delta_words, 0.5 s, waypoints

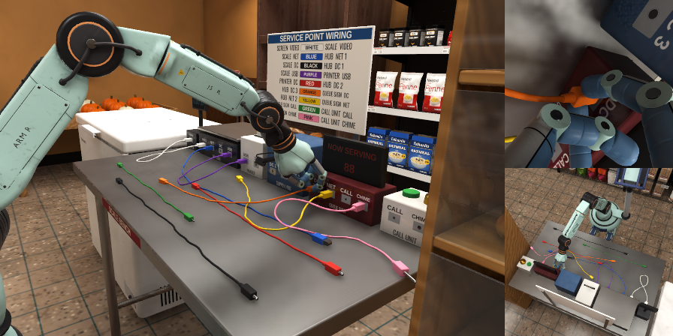R 152 305 886, 51 79 35, 65 -62 45, 19, tips 0 28 101, 11 -5 140, -12 -4 140. Base. Camera 1153, 0 28 96, 100 -1 0

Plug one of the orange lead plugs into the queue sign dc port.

R right 4 down 2 away 3 tipaway 0 close 15t500500499i481504493m520504493 B500500500
